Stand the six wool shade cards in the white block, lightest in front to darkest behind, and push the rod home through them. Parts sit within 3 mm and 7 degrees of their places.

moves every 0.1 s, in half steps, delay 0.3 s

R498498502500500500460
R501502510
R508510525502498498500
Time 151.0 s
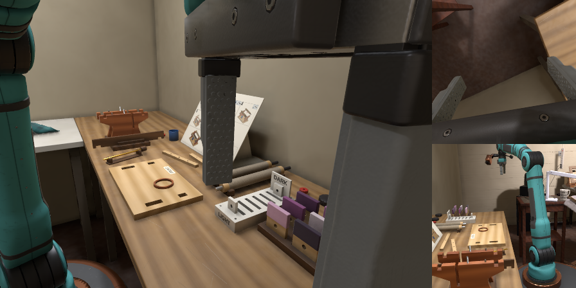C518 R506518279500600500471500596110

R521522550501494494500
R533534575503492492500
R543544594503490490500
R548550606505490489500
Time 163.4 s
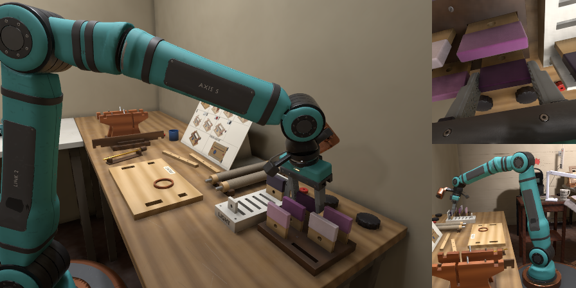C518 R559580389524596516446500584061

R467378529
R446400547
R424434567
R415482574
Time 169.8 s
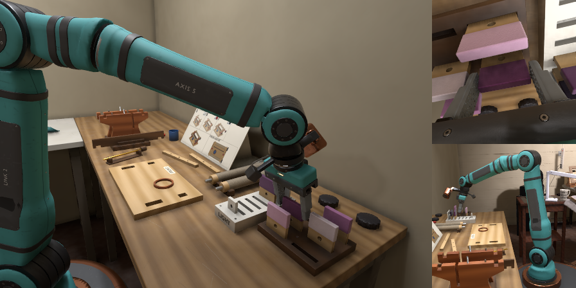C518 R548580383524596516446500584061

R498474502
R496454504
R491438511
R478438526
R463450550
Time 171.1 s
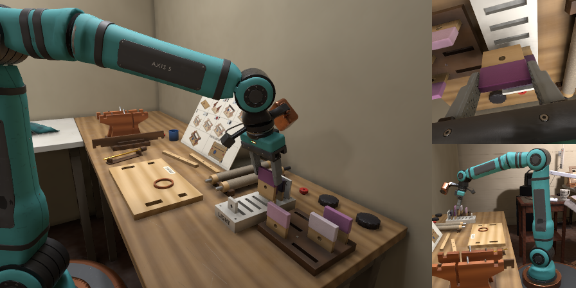C518 R534569402525596515446500584061

R498506500
hold
hold
hold
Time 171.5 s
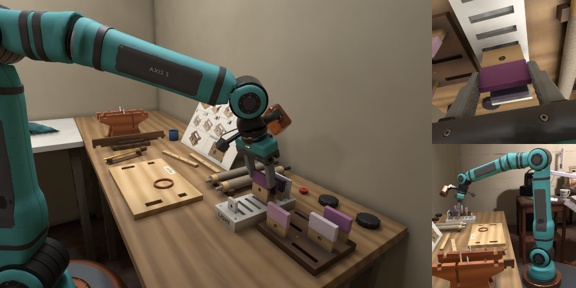C518 R533573404524596516446500584061

hold
R500500498
R500506498
R500510498
R500512498
R498512498
R498512500
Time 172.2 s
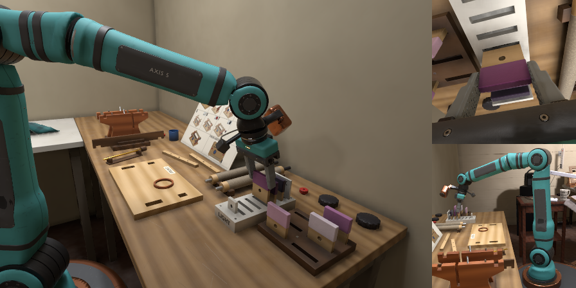C518 R533574404524596516446500584061

R498514500
R498510500
R498506500
hold
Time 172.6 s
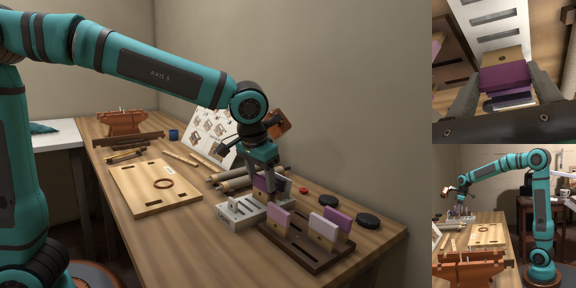C518 R533576404524596516446500584061

hold
hold
R498498500500500500510
R498498500500500500509
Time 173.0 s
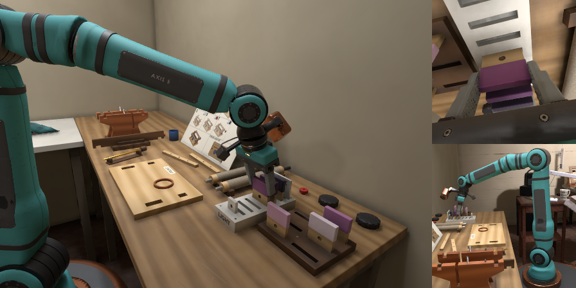C518 R533578404524596515446500584061

hold
hold
R496488498
R492474497
R487448491
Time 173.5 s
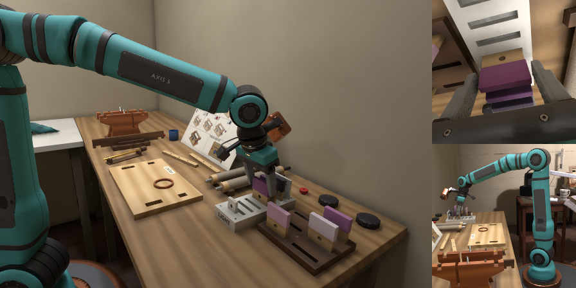C518 R533578404524596515446500584070

R483422486
R488408475
R501410464
R525432449
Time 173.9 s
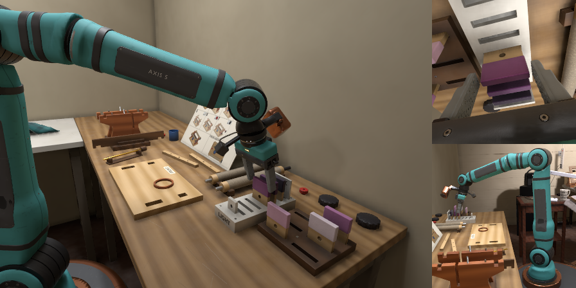C518 R532571402524596515446500584070

R554464437
R578496428500500498500
R591520425
R596532427
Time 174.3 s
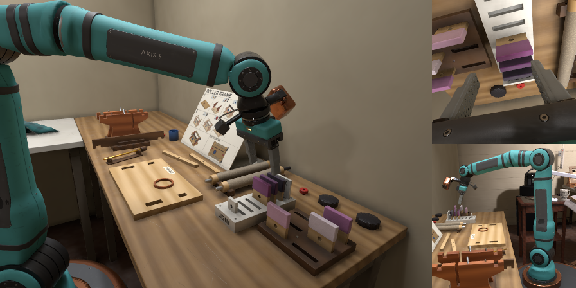C518 R536559393524596516446500584070

R596538429
R594538429
R590536433502500498500
R577530441
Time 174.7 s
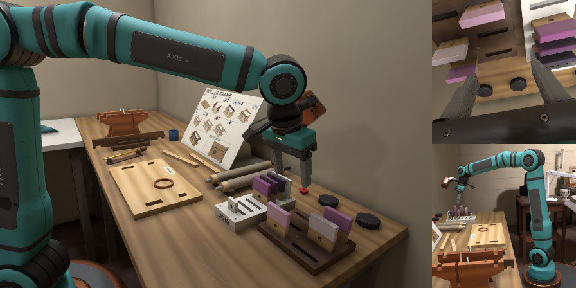C518 R551563383525596516446500584070

R558522456
R536514473
R517504488
hold
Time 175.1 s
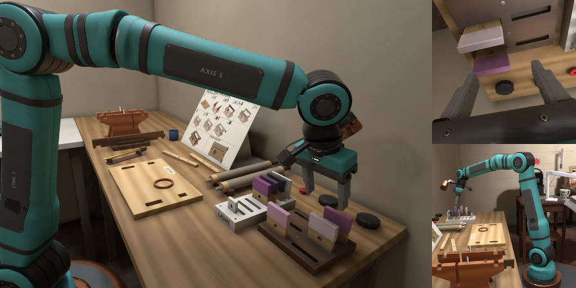C518 R565569372525595517446499584070

hold
hold
R500508504
R505520506
R509536507
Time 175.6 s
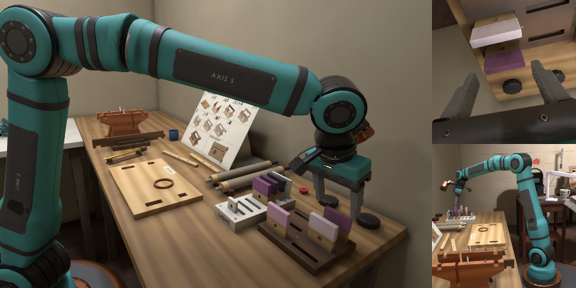C518 R567570371526595517446500584070

R511544509
R509544509
R507536507
R505520506
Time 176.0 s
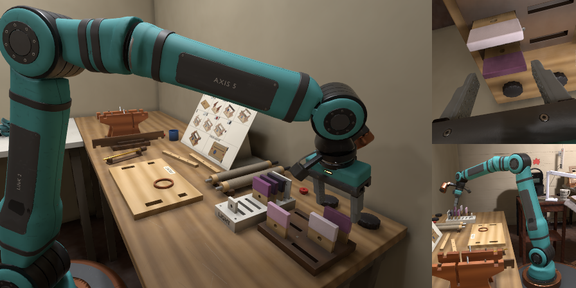C518 R568575371526595517446500584070

hold
hold
hold
R496496500500500500482
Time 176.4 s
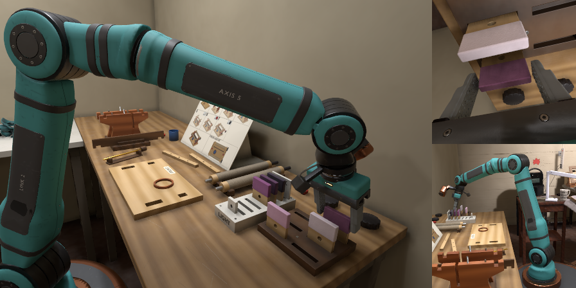C518 R570580372526595517446500584070

hold
hold
hold
R498488500
R498472502
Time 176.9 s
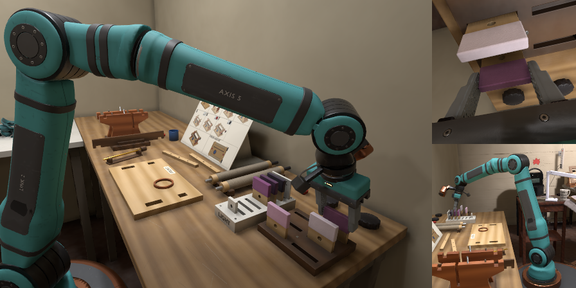C518 R570580372525595517446500584061

R494444505
R487418509
R466406521
R439414540
R415428556
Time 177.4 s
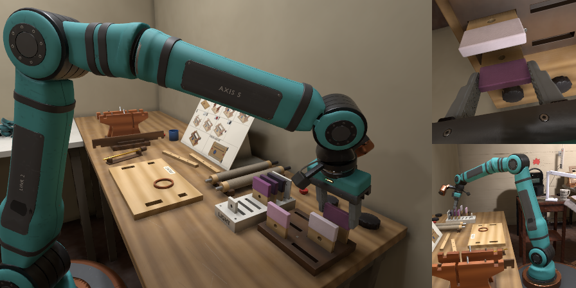C518 R569575373525595517446500584061

R400442568
R394452570
R392456572
R392468572500500500500
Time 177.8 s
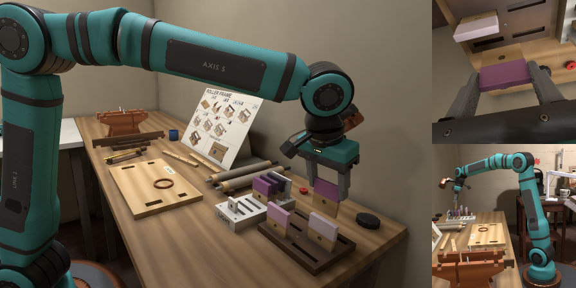C518 R557561381526595517446500584061

R392484572
R402508564
R421534552
R443556536
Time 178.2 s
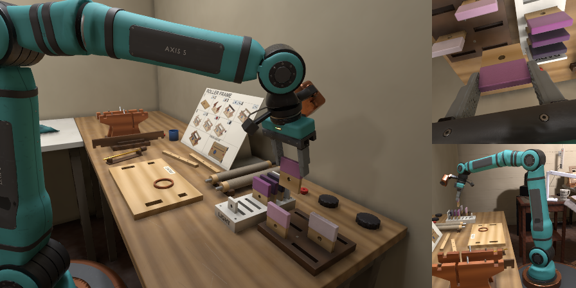C518 R542555391526595516446500584061

R464574523
R479574514
R489566507
R494544503
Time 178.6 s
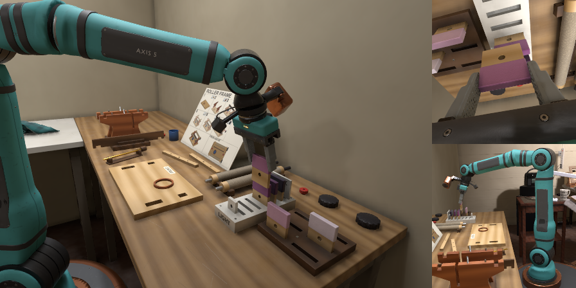C518 R529561399526595516446500584061

R496524500
hold
hold
hold
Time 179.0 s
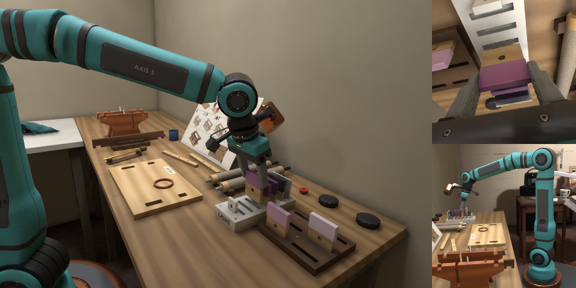C518 R527572401526595516446500584061

hold
R500500498
R502504498
R502508498
R500510500
R498512500
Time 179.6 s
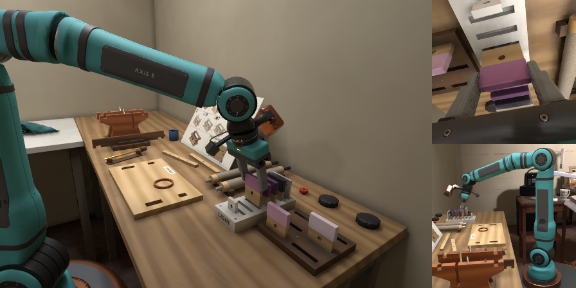C518 R528573400526595516446500584061

R498512500
R498514500
R498512500
R498508500
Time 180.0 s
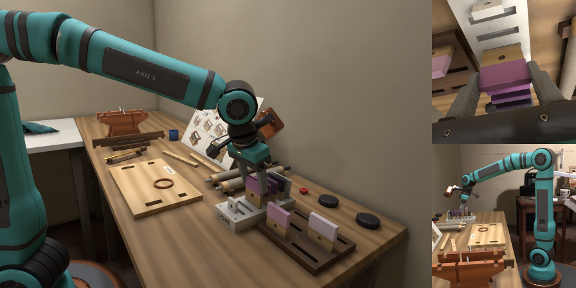C518 R528576400526595517446500584061

hold
hold
hold
R498498500500500500510
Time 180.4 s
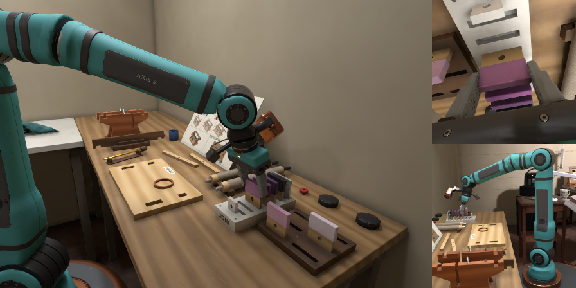C518 R528577400526595517446500584061

R498498500500500500509
R498496500
R494482497
R489466495
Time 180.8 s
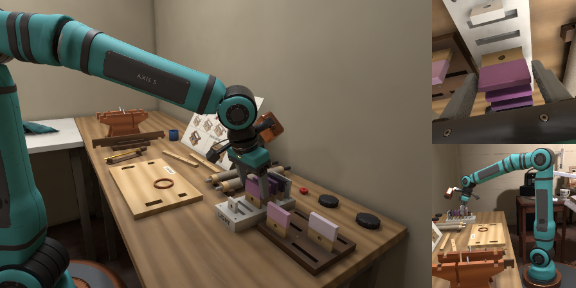C518 R528577400525595517446500584070

R483440488
R482424480
R489426465
R499444450
